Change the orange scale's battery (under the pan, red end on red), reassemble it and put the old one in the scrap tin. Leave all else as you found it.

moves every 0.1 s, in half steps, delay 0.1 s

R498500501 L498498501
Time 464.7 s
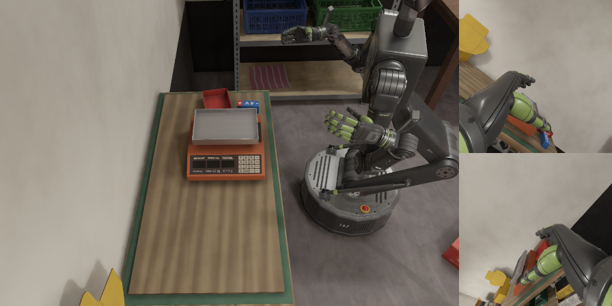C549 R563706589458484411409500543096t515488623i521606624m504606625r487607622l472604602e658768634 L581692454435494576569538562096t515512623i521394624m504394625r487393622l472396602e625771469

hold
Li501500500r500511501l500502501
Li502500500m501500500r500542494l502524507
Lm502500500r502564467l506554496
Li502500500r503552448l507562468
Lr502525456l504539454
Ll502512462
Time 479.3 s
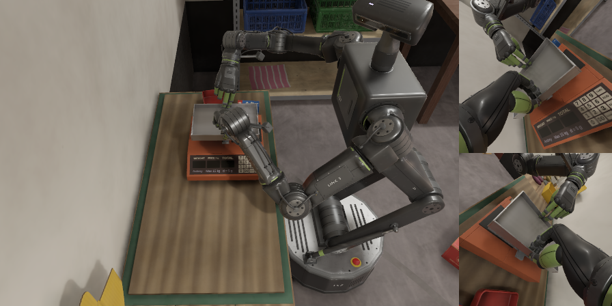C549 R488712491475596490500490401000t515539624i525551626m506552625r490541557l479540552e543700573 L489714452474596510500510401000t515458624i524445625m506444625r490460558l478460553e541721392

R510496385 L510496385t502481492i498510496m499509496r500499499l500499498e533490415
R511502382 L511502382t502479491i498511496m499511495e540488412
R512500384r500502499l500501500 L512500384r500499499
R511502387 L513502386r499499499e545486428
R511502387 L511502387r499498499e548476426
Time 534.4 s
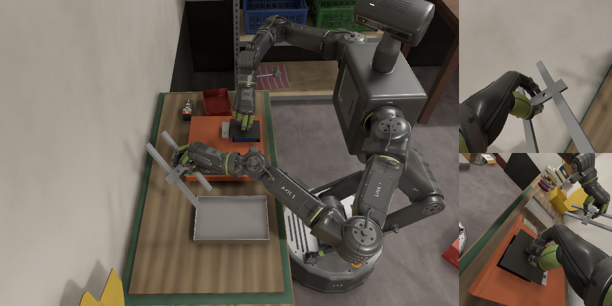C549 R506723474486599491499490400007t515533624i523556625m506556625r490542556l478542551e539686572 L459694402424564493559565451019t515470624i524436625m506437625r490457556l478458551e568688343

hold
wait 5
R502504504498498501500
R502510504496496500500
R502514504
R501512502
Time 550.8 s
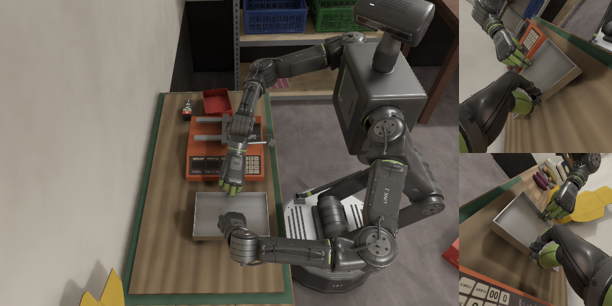C549 R494737412474596490500490401000t515539624i524551626m507552626r490540559l479539553e524695515 L494739373474596510500510401000t515459624i524447626m507446625r490460558l479461553e577692340

R499398528e490444515 L501398527
R497414557e492452548 L500416557t502484494i497509496m499507497l500499499
R494438585r499501499l500501499 L496440584t502482493i497511496m498508496r499499499l500499499e469488510
R493466604 L493466604t502484494i498509496m499507497l500499499e465498515
R493484611 L493482611t502482493i498511496m499508496r500498499e464504518
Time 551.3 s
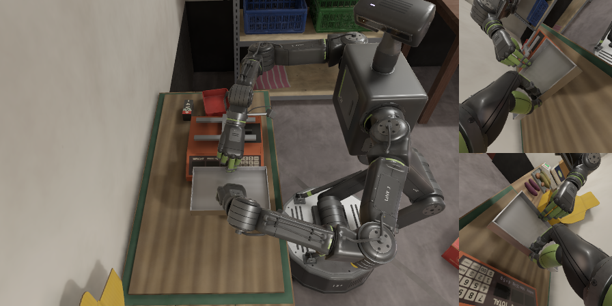C549 R493715423474596490500490401000t515539624i524551626m507552626r490541557l479540552e522684525 L493717384474596510500510401000t515459624i524447626m507446625r490459556l478460551e573688341

R494494613i497488495r500502499l500501500 L494494613t502480491i497512495m499509495l500499500e455506522
R495494612 L495494612t502477490i496513494m499510494r500499500
R495494612 L495494612
R494490613 L495494612m499510495
R494492613 L494496613
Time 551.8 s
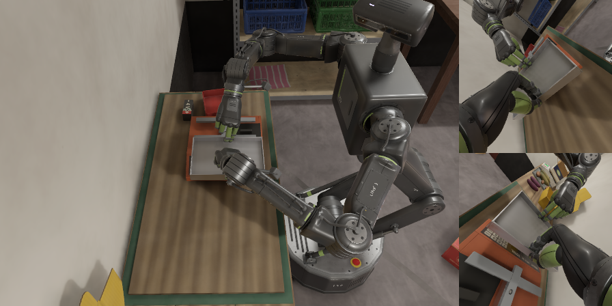C549 R491713453474596490500489401000t515539624i525551626m507552626r490543556l478542551e527686551 L491715414474596510500510401000t515459624i524447626m507446625r490457556l478458551e561689347

R493494611 L493496611
R493494611e545500573 L493496611e440496553
R493494609e546496566 L493496609
R496494600 L496498600
R497500586 L496504584
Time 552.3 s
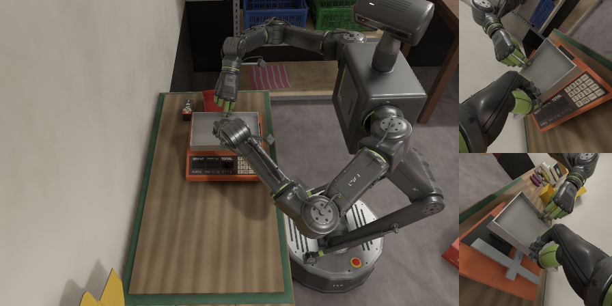C549 R488712482474596490500489401000t515539624i525551626m507552626r490543556l478542551e539687572 L489714443474596510500510401000t515459624i524447626m505446625r490457556l478458551e546689360

R498514554 L498518554
R499528523 L499530523
R500520504 L500524504
hold
R504496498t504523490
